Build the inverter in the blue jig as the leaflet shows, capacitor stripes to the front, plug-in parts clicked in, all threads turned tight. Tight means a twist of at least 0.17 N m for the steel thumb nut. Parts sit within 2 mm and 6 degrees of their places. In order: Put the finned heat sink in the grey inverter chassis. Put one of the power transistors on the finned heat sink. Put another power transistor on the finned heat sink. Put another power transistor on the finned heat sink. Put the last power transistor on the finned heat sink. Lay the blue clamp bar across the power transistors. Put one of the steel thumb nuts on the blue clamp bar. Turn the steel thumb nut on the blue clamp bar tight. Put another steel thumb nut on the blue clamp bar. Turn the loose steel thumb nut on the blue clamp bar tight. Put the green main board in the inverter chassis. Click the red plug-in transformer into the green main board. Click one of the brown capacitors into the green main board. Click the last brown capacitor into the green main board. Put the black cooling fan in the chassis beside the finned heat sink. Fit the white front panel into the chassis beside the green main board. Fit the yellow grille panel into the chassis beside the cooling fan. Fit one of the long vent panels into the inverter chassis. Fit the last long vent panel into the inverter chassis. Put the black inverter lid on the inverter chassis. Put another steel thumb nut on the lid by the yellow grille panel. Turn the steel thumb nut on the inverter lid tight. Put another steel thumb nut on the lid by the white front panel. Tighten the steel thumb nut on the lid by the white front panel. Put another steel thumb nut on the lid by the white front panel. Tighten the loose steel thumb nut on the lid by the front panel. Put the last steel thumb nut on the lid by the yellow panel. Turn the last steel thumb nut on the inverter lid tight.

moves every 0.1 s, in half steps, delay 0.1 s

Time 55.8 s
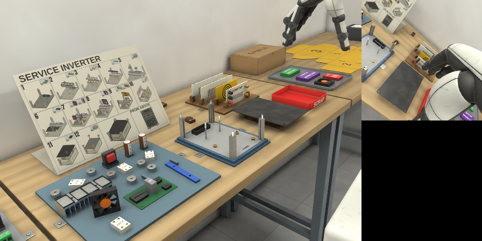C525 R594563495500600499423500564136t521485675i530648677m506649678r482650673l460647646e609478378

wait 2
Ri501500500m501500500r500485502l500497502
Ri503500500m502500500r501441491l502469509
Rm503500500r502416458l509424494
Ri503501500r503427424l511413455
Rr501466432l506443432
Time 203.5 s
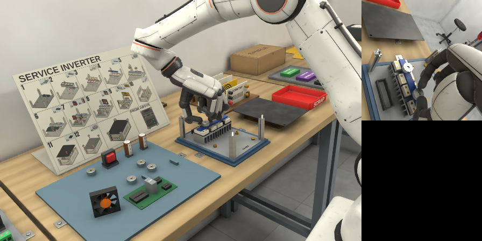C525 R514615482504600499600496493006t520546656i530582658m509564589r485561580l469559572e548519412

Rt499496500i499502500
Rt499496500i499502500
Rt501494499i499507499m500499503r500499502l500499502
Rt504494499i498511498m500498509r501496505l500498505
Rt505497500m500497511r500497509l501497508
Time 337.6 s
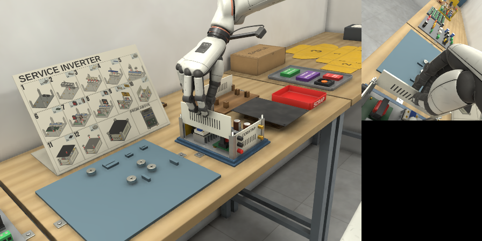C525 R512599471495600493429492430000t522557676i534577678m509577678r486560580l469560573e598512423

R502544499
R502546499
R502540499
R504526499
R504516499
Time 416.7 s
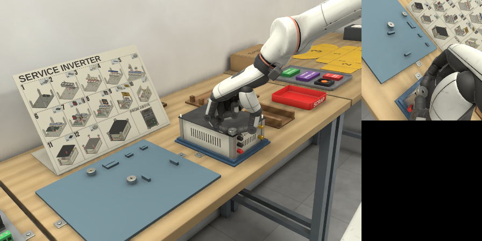C525 R530611454501600499408501540010t524544655i525586657m509563589r485561579l469559572e632504383

R489464499504502505500t500497500i499503500m500500501r500500501l500500501
R480472497504500507500t500492500i499510500m500499507r501496504l500499502
R470486496505500511500t498488503i498514501m500499508r500497509l501497508
R461496495505500511500t495485512i497517511m500500509r500498506l501498505
R457500496504500507500t497486519i497517521m500500508r500500504l501498507
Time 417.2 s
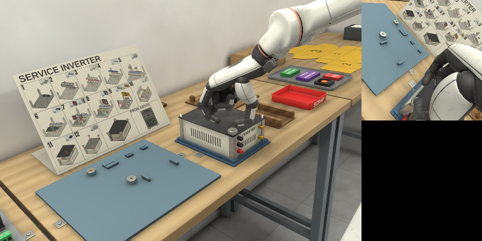C525 R525604453495600502410494544022t524536655i524595657m509562595r486557583l468558575e636505382

R454500505501500504500t502490517m500499507r500500503l501499506
R457500518t503496510m500499505
R474512532t502499505r500500503
R491512542t503501502r500500503
R516498541t501498500r500500503
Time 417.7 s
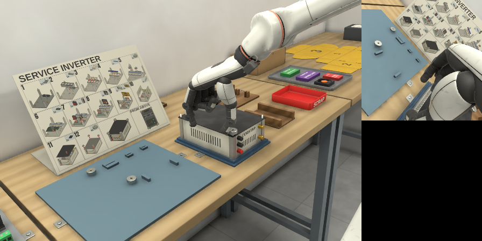C525 R514604457493600503410492543045t523521676i521613678m509561605r486557590l469555584e628503389

R535498527t500499500r500500503
R543498506i500501500
R546500485t496495500
R534500465t498492500
R513502452t501490500
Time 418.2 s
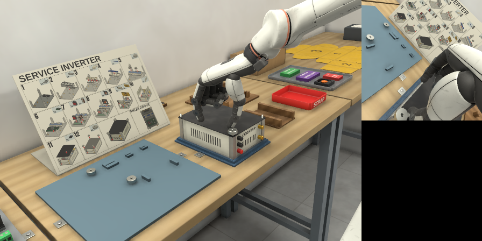C525 R521603462491599504410490543039t519527676i521613678m509562605r486557594l470556584e630503385

R487504454t505491501
R467504466t508495501
R455504490t508501501
R456502513t505505500
R472500533t502505500
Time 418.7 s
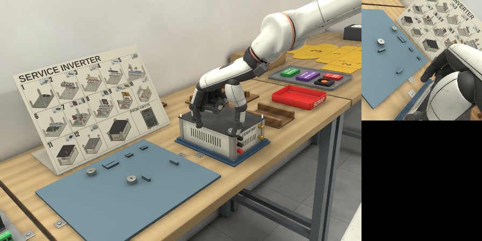C525 R517604454492600504410491543053t522513677i521613678m509562605r486557594l470556584e632504385

R492496544t500505500
R517498539t497503500
R537498529t495502500
R546498508t496500500
R546500485t495495500
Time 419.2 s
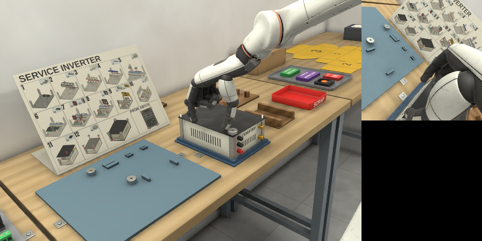C525 R517604463491600503411491544041t525525676i521613678m509562605r486557594l470556584e627503388

R531500464t498492500
R511502453t501491500
R487504456t505492501
R467504466t508496501
R457504489t508501501
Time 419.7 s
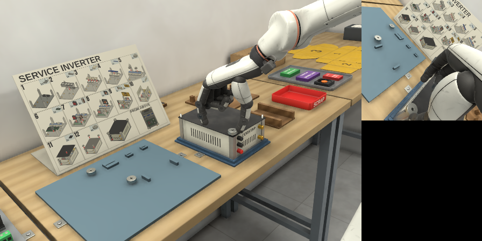C525 R522604455491600504410490543051t515515676i521613678m509562605r486557594l470556584e634504383

R456502513t506506500
R472500533t502506500
R491498542t499506500
R515496539t497503500
R536498531t495502500
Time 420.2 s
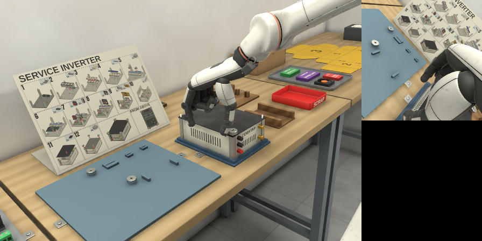C525 R513604459492600504410491544048t526519677i521613678m509562605r486557594l470556584e626503389

R546498508
R546500485t496495500
R531500464t498493500
R511502453t501491500
R487504454t505492501
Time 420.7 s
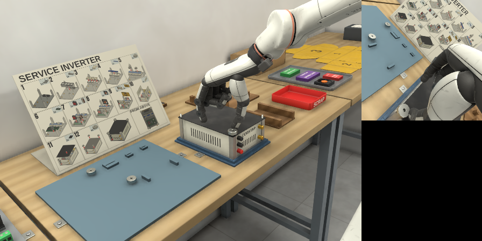C525 R523604460491599504410490543042t516524676i521613678m509562605r486557594l470556584e632504384

R467504466t508496501
R457504489t508501501
R456502513t506505500
R472498533t502506500
R492498544t500506500
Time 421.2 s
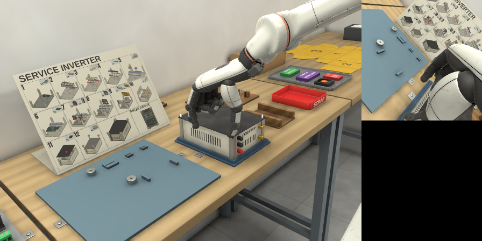C525 R515604455492600504410491544052t524514677i521613678m509562605r486557594l470556584e630503387

R515498539t497504500
R536498529t495502500
R545498506t496500500
R546500485t495495500
R532500466t498493500
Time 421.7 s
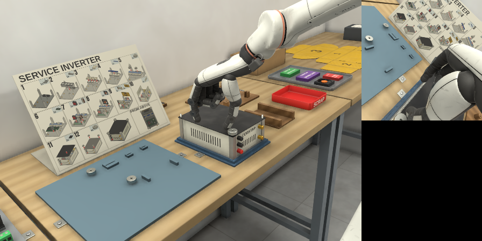C525 R519604463491600504411490544040t522526676i521613678m509562605r486557594l470556584e628503387

R511502453t501491500
R487504454t504492500
R467504466t508496501
R455504490t509501501
R456502513t507505501
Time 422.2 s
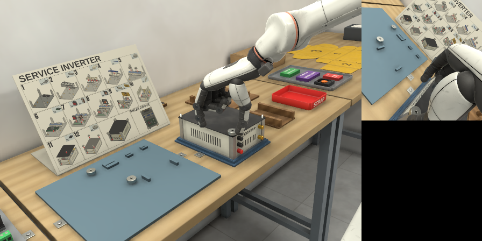C525 R520604454492600504410491543054t518512676i521613678m509562605r486557594l470556584e634504384

R470498532t503508500
R491498542t500506500
R515498539t497505500
R536498529t494503500
R545498506t495501500
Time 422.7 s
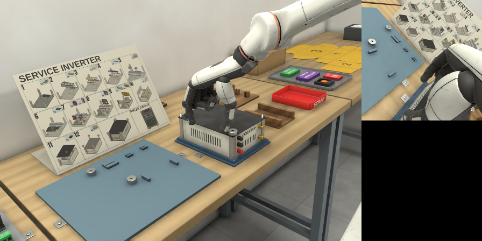C525 R515604462492600503410491544046t526521677i521613678m509562605r486557594l470556584e626503389

R546502485t494496500
R532500466t497492500
R512502455t501490500
R487502454t505491501
R467504464t509495501
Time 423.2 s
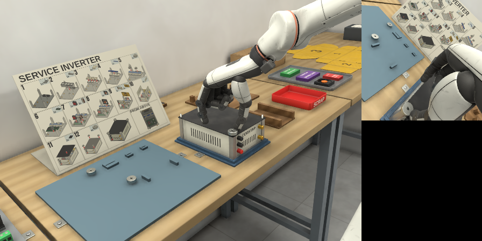C525 R523604458491599504410490543045t513521676i521613678m509562605r486557594l470556584e633504383

R455504488t509501501
R456502513t506505500
R472500533t503505500
R494498543t500505500
R516498541t497503500
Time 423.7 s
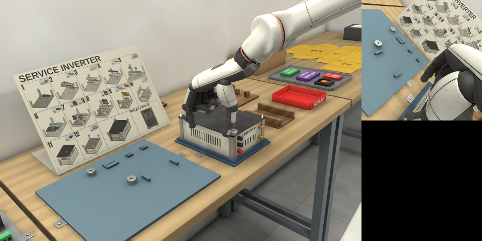C525 R514605457492600504410491544049t525517677i521613678m509562605r486557594l470556584e628503388

R536498529t494502500
R543498506t496500500
R546500485t495495500
R532500466t498493500
R514502456500500500500t501491500
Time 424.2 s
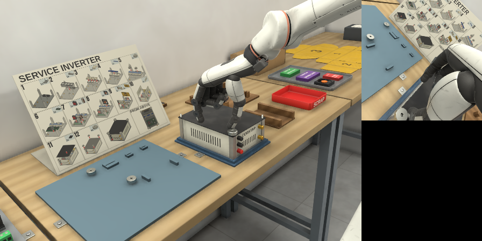C525 R521604462491599504410490543040t519526676i521613678m509562605r486557594l470556584e630503386

R505502465t504492501
Rt508496501
Rt507499501
Rt504501500
Rt501503500
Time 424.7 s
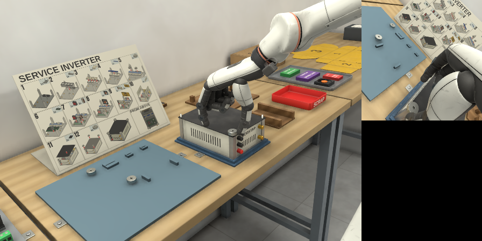C525 R523604456491599504410490543051t522515677i521613678m509562605r486557594l470556584e634504382

Rt499504500
R492498494t498504500
R474498482t498504500
R461500486t499505499
R456500504t501507499
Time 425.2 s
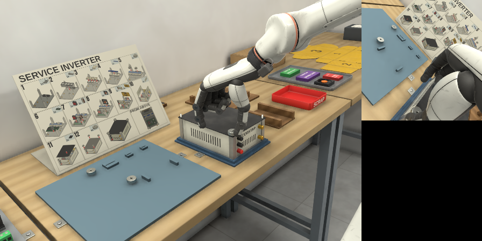C525 R520604453491600504410490543051t521515677i521613678m509562605r486557594l470556584e634504383

R464500525t500508499
R481498541t499506500
R504498544t499500500
R527498536
R540500517t500497500
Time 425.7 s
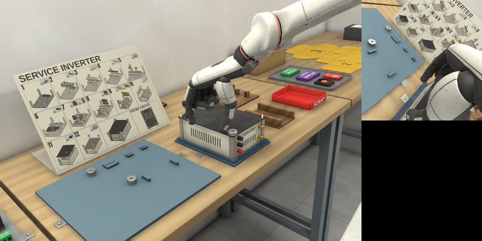C525 R515604462491600504410490543044t521522676i521613678m509562605r486557594l470556584e626503389

R544500496
R536500475
R523502458t502495501
R499502454t504494501
R475504457t508493501
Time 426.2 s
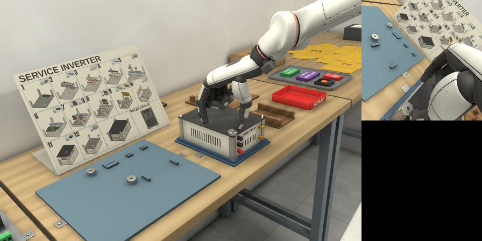C525 R523604458490599505410489543044t514522676i521613678m509562605r486557594l470556584e633504383

R459506474t511496501
R453508497t516501502
R460506522t511507501
R478500540t504507500
R504496543t497504500
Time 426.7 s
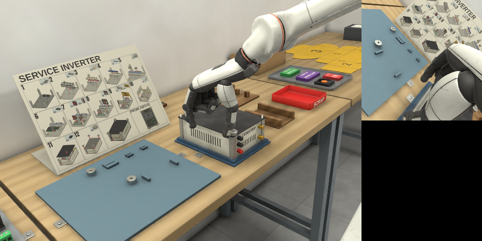C525 R514605457492600504410491543049t527517677i521613678m509562605r486557594l470556584e629503388

R525496536t494502499
R540500517t494501500
R546500495t495497500
R540500474t496493500
R525500455t500492500
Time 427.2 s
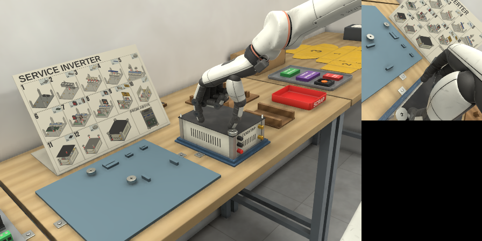C525 R521604462490599504411489543040t519526676i521613678m509562605r486557594l470556584e629503386

R513504457
Rt506493501
R500502494t505497501
Rt502501500
Rt501503500
